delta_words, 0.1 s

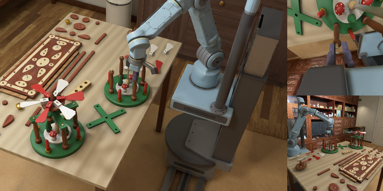R 39 999 1156, 0 100 0, 35 0 94, 16. Base. Camera 1163, 5 69 72, 100 -8 0

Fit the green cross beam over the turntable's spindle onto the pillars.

R left 1 up 11 near 3 B500500500
